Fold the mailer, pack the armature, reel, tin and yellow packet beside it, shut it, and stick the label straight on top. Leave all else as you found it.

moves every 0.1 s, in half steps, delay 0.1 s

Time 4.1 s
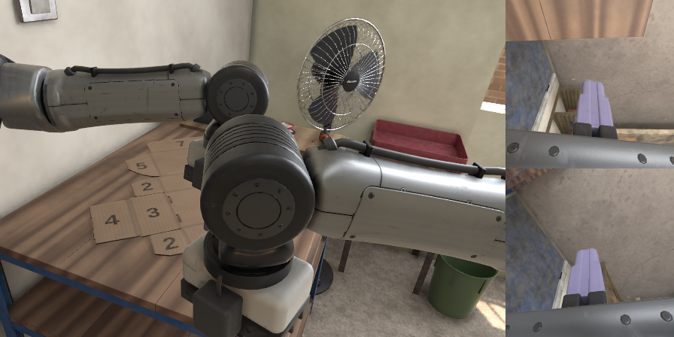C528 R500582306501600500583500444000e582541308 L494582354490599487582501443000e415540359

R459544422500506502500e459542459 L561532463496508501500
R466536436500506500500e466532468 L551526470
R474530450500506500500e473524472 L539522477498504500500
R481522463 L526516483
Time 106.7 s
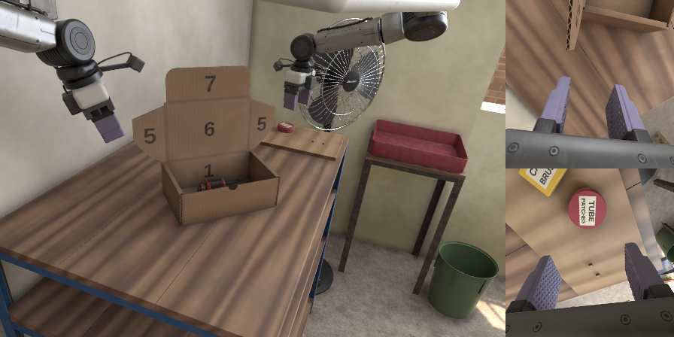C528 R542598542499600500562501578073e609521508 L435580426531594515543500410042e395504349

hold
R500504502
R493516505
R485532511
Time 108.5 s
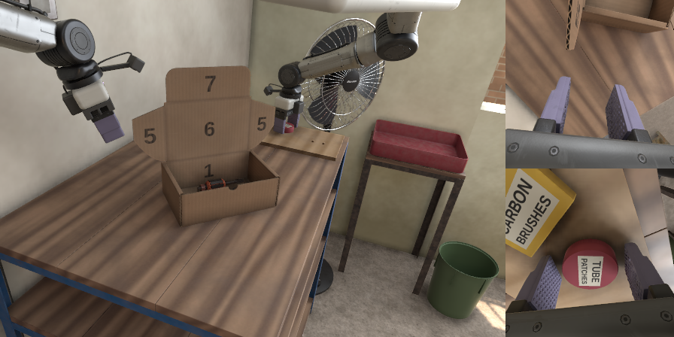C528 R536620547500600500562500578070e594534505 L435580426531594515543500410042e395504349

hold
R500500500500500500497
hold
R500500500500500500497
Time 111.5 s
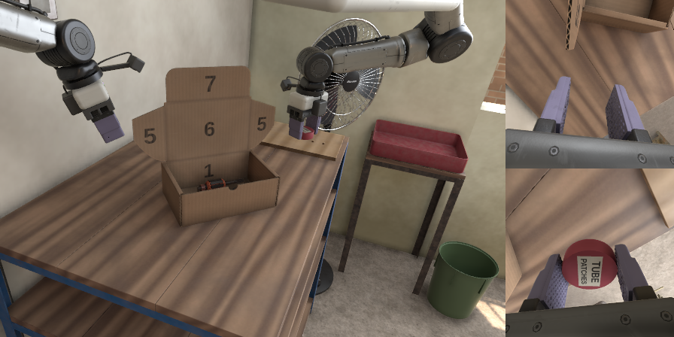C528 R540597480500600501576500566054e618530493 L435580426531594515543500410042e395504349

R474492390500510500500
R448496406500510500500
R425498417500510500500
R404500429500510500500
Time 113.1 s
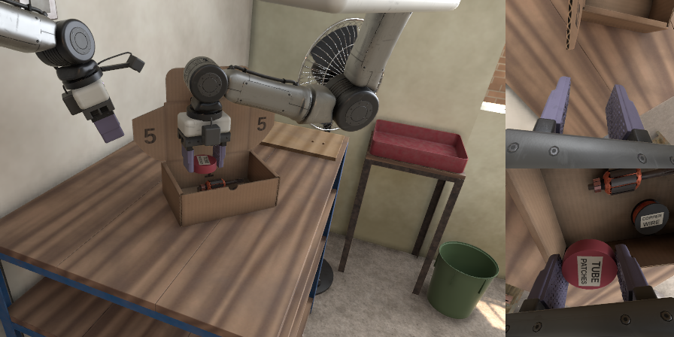C528 R480596428500600500589500545054e557563452 L435580426531594515543500410042e395504349

hold
R500512500
R500528498
R502550498
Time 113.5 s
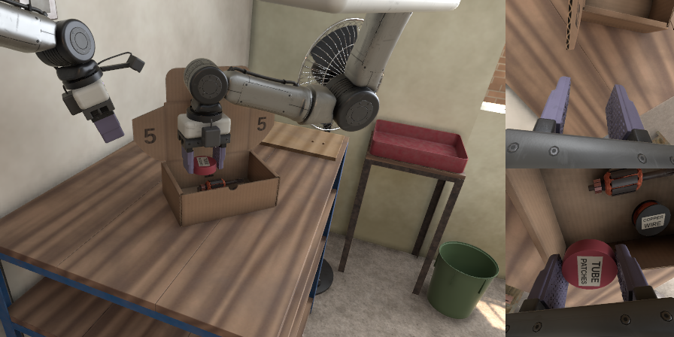C528 R480598428500600500589500545054e557563452 L435580426531594515543500410042e395504349

R502568500e506500501
R502574502500502500500e504500501
R502570502e503500496
R500558498e501502494
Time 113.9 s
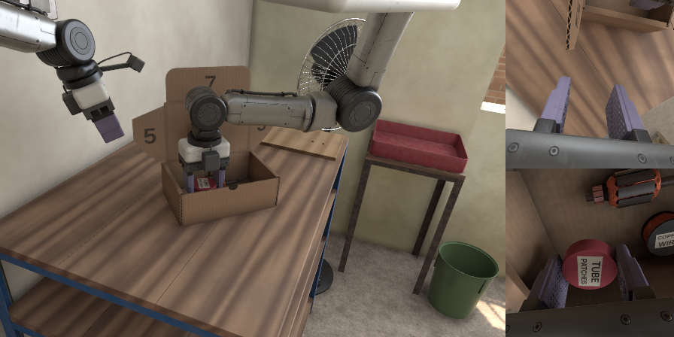C528 R480612428500600500590500544054e558564452 L435580426531594515543500410042e395504349

R500544498
R500530502
R500518502500500500511
R500508500
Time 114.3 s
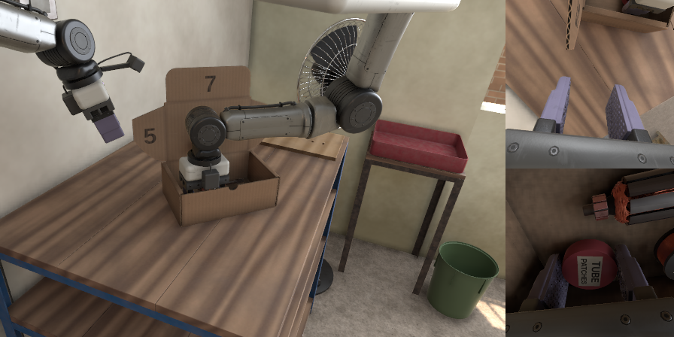C528 R480621428500600500590500544054e558564451 L435580426531594515543500410042e395504349

hold
hold
hold
hold
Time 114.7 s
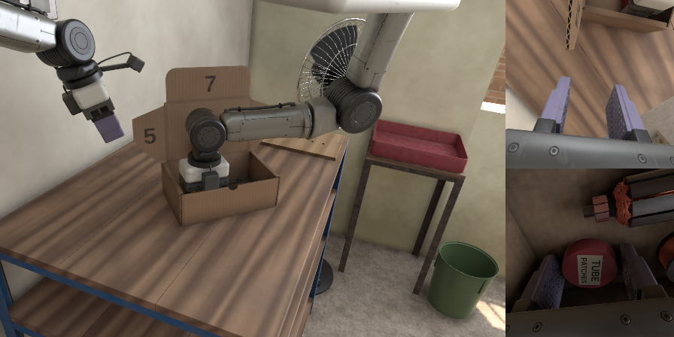C528 R480622428500600500590500544065e558564451 L435580426531594515543500410042e395504349

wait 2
R500486500
R500470500
R500448500
R502428502
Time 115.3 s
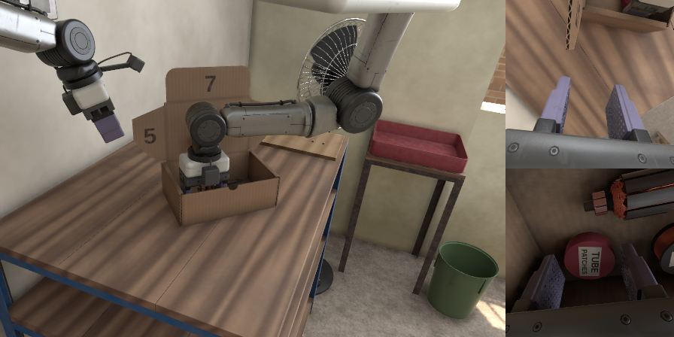C528 R480617428500600500590500544065e558564451 L435580426531594515543500410042e395504349

R509416506
R522416513500502500497e514498519
R546434524500504500500e538498526
R570454537500506498500e563498531
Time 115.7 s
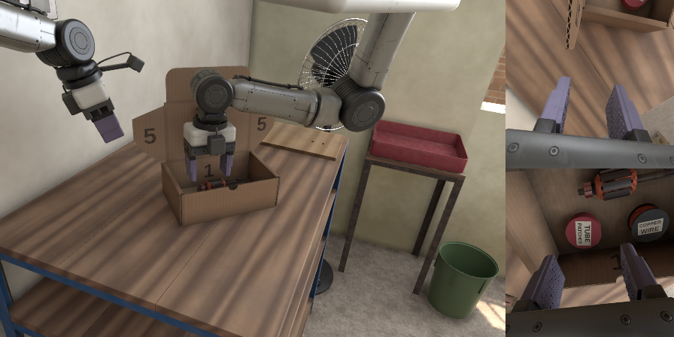C528 R484600430499600500590501543065e561564453 L435580426531594515543500410042e395504349

R594478548500510498497e591494535
R609494557500512500500
R618500563500512500500
R618502563500510498500
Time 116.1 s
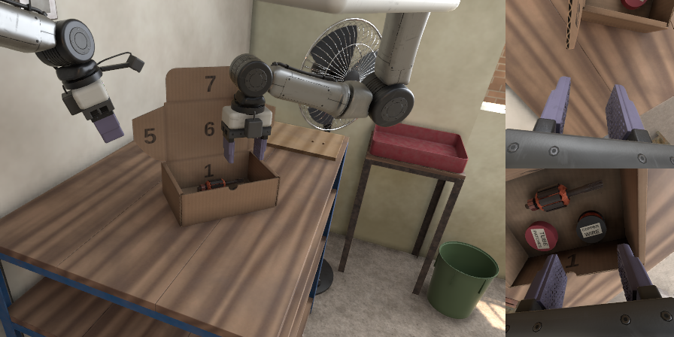C528 R504595441499600500593501537059e579562461 L435580426531594515543500410042e395504349

R616502563500510498500e624450544
R613502564500512500500e621438547
R600500570500512500500e607432546
R580500576500510500500e583434546
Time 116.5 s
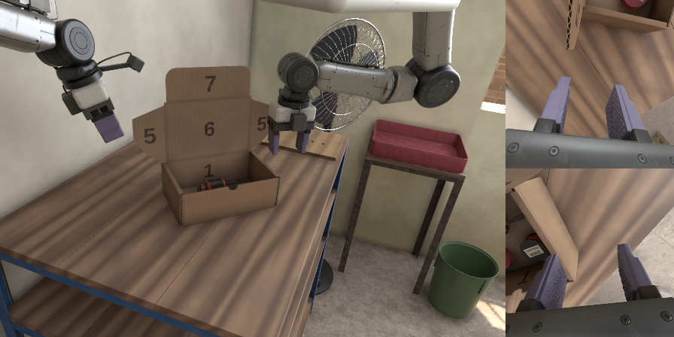C528 R529596454500600500596501529059e606552470 L435580426531594515543500410042e395504349

R547502589500510500500e552444547
R517504604500512498500
R488502616500512498500
R471502623500510500500
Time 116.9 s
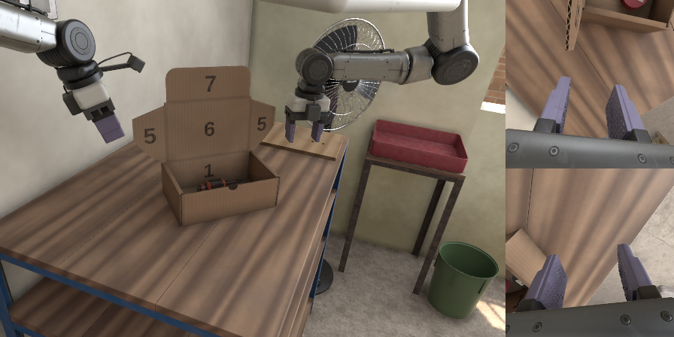C528 R537596475500600500598500521059e618540480 L435580426531594515543500410042e395504349

R464504625502510500500
R464504625502512500500
R462502625500512500500
R462502627500510500500
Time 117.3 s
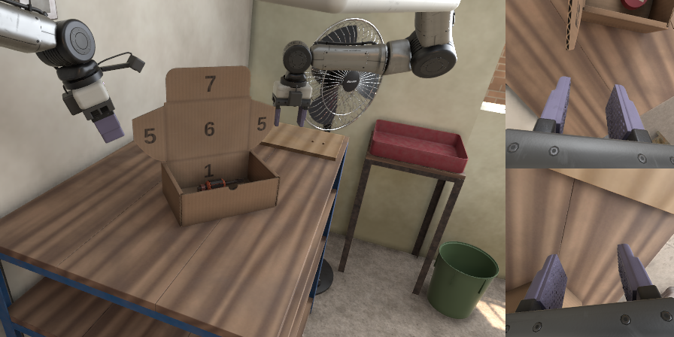C528 R530597502500600500599500512059e611539489 L435580426531594515543500410042e395504349

R464502627500510500500
R467502622502512500500
R469502610502510500500
R472502594500508500500e444492533
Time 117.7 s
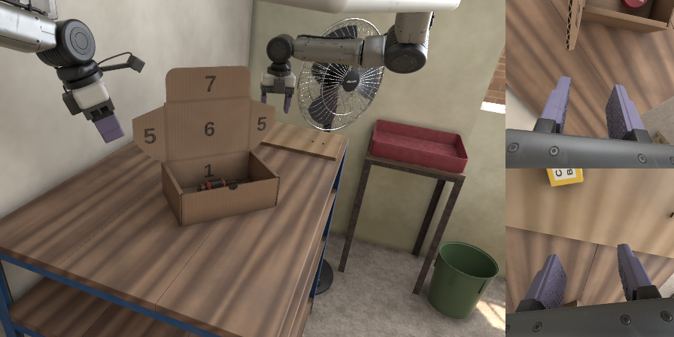C528 R522597529500600500600500504059e599539497 L435580426531594515543500410042e395504349

R480502569500506500500
R487502544502504500500
R494502519
hold
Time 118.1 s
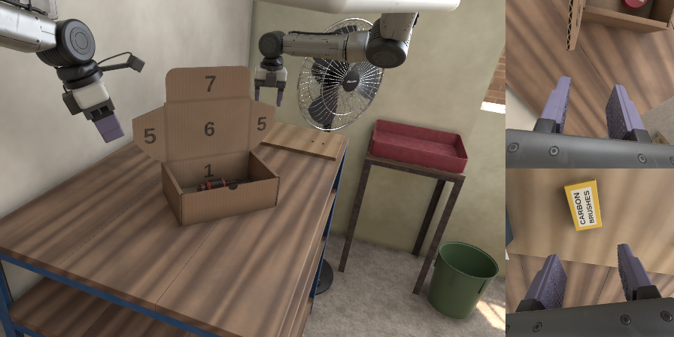C528 R518598542500600500600500500059e589538502 L435580426531594515543500410042e395504349

hold
hold
R500516510
R499534522
R497554532
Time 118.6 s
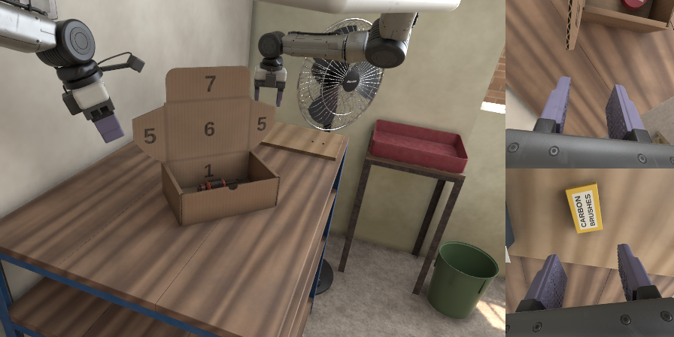C528 R518599543500600500600500500059e588538502 L435580426531594515543500410042e395504349

R497568534
R499572526
R499564514
R501548504
